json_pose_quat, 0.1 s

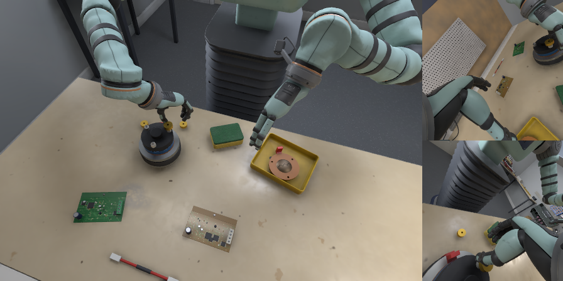R 489 -112 865, 0 0 -100, -69 73 0, 36, tips 17 12 105, 18 61 106, 3 61 105. L 514 130 953, 1 0 -100, -93 35 -1, 81, tips 13 16 100, 18 -95 101, 3 -95 102. Base. Camera 851 104 1353, -54 -17 -82, -32 95 2
{"right": {"position": [0.489, -0.112, 0.865], "rotation": [0.001, 0.370, -0.929, 0.001], "gripper": 0.036, "thumb": [0.017, 0.012, 0.105], "index": [0.018, 0.061, 0.106], "middle": [0.003, 0.061, 0.105]}, "left": {"position": [0.514, 0.130, 0.953], "rotation": [0.004, -0.568, 0.823, -0.004], "gripper": 0.081, "thumb": [0.013, 0.016, 0.100], "index": [0.018, -0.095, 0.101], "middle": [0.003, -0.095, 0.102]}, "base": [0.000, 0.000, 0.000]}

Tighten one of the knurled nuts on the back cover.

{"right": {"position": [0.487, -0.101, 0.864], "rotation": [0.002, 0.372, -0.928, 0.000], "gripper": 0.026, "thumb": [0.012, 0.023, 0.103], "index": [0.017, 0.062, 0.106]}, "left": {"position": [0.514, 0.131, 0.953], "gripper": 0.080, "index": [0.018, -0.096, 0.100]}, "base": [0.000, 0.000, 0.001]}
